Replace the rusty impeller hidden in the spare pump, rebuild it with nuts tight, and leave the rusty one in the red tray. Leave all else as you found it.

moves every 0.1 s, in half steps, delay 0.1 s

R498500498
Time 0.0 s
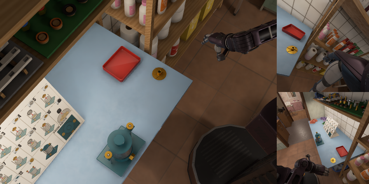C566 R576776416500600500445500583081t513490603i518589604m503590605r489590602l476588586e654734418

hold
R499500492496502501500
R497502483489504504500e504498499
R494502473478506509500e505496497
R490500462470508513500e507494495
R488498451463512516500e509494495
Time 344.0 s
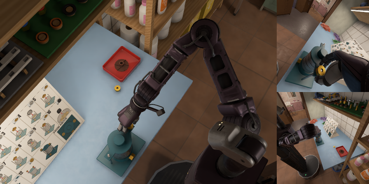C566 R491785338500600501425500434031t514517604i520561605m505562606r492534550l482535544e552704387

R503500500499424499500r500500502l500500503
R502500496500412500500l500500501
R499498493500404500500r500500502l500500501
R499500496500400500500r500500502l500500501e440530476
R500500497500400500500l500500501e430512464
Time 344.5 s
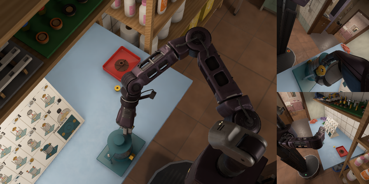C566 R492785338500600500484500401032t513517605i520561605m505562606r492534554l482533549e549727392

R500500497500400500500e425482452
R500500497501418499500e435468451
R500500497503454500500
hold
R503498500501498501500
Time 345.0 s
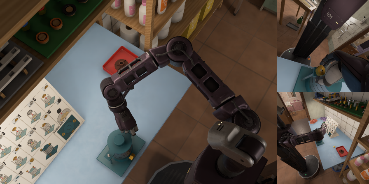C566 R492785337500600500554499416032t513517605i520561605m505562606r492534555l482533549e534725382

hold
hold
hold
Re500514503
Rt500505500i500495500m500494500
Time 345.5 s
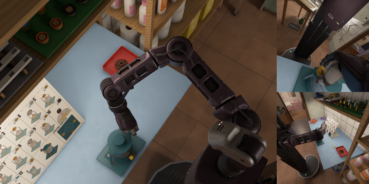C566 R492785338500600500554500416032t513517605i520561605m505562606r492534555l482533549e534725382

hold
Rt500505500i500495500m500494500e503508503
R500500497t500505500i500495500m500499499
Rt500501500i500499500m500498499
R500500497500502500500t500506498i500497499m500495498
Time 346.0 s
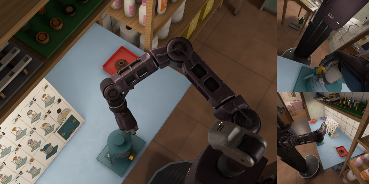C566 R492785338500600500554500416023t513521605i520557606m505557606r492534555l482533549e534727383

R500500497500510500500t501511497i499495498m500492498r500500497l501500498
R500500497500540500500t501510497m500494498
R500500497500574500500e551488532
R501500499500594500500r500500498l500500498
R501500499500600500500t501510498r500500498
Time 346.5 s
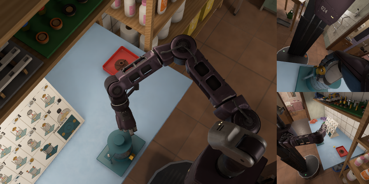C566 R492785338500600500530500405021t513522604i520556605m506556605r492534552l483533548e540727387

R500500497500600500500t502511498i499495499m499493498r500500498l500500498e562460525
R499500499501598501500t502512497i499494499r500500498l500500498
R499500499501588501500t502513497r500500498e532422493
R500500497499580501500i499493498r500500498l500501498
R497500497499570501500r500501498
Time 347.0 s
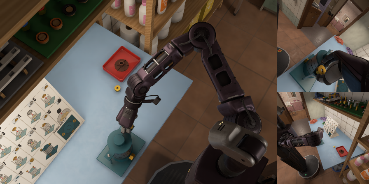C566 R492785338500600501448501415021t513523604i520556605m505556605r492534550l482533545e553714391

R499500499500552500500e466382420
R502500493499532499500e495472483
R502500496499526499500t501509498i499496499m501496499r499501499l500501499e526552544
R500500503499528501500
R499500501501530501500t504512497m501495498e522562539
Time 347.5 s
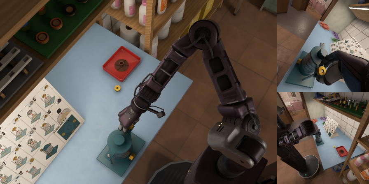C566 R492785337500600500418500443021t511522604i520555605m505556606r492535548l482535543e551701384

R499500499500528500500t503512497i499493498m500492497r500501500e517552528
R499500499500526500500
R500500497500540500500
R500500497501568499500
R499500499500572500500
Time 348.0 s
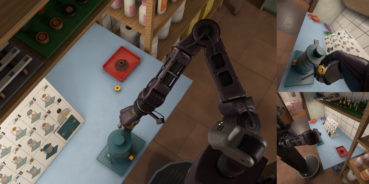C566 R492785338500600500406500467021t513522604i520556605m505556605r492536547l482535543e555712391

R499498499500544503500
hold
hold
hold
R500498497501498499500t500507498i499497499m500497499
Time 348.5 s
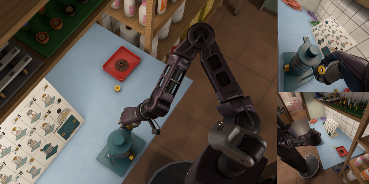C566 R492785338500600500400500500021t513522604i520556605m505556605r492536547l482535543e551717391

R500498497501490499500t500501500i500499500m500499500
R500500497500458500500t500498500i500502500m500502500
R500500497499426499500t500496500i500504500m500504500e528466501
R501500499500424500500t500496500i500505500m500504500
R500498497500438500500i500503500e496442477
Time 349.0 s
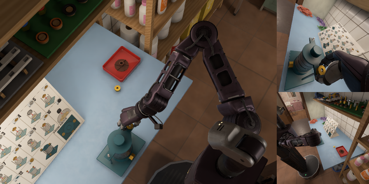C566 R492785338501600500404501473026t514520605i520558605m505558606r492536547l482535543e554714391

R500498497500448500500i500501500m500502500r500499502l500499502
R496498498500452500500t499500500r500498503l500499503e492480488
R496500498501448501500r500498506l500498505
R501500499500442500500l500499503
R504498499499438499500r500500503l500500502
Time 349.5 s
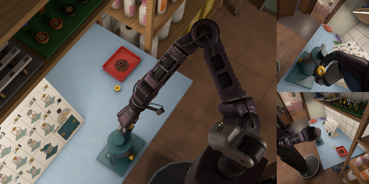C566 R491785338500600501428501430031t513517605i520561605m505561606r492534550l482534546e553708389

R502500496499426499500r500500502l501500501
R499500496500410500500r500500502l501500501e465566500
R499500496500402500500i500501501l500500501
R500500497500400500500l500500501e439532474
R500500497500400500500l500500501e433516464
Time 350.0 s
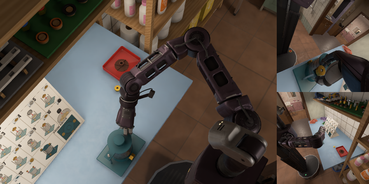C566 R492785338500600500490501401031t513517605i520561605m505561606r492534555l482533548e548726391

R500500497500400500500e426484451
R500500497501428499500e446468457
R500500497503466500500l500500501
R501500499
hold
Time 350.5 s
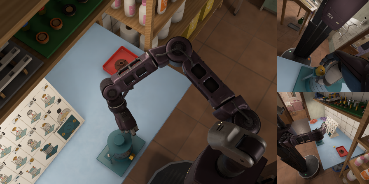C566 R492785337500600500555500416032t513517605i520562606m505561606r492534555l482533549e534724382

hold
hold
Re504512504
hold
Rt500506500i500492500m500494500e501520504
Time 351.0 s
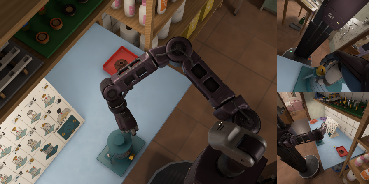C566 R492785338500600500555500416032t513517605i520562606m505561606r492534555l482533550e534725382

hold
R500500497500502500500i500492499m500494499
Rt500501500m500498499
Rt500506498i499494498m500496498l501500499
R500500497500502500500t501512497i498493498m500494498r500500498l501500498
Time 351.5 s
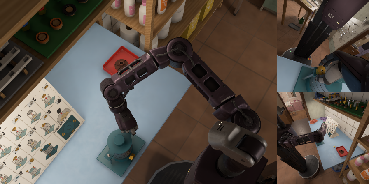C566 R492785338500600500554500416023t513521605i521555606m505557606r492534555l482533550e534728383

R500500497500516500500t501515496i498491498m500493498
R500500497500550500500r500500498l500500498e534492523
R499500499500582500500r500500498l500500498
R499500499500596500500r500500498e565478536
R499500499500600500500t502513496r500500498l501500498
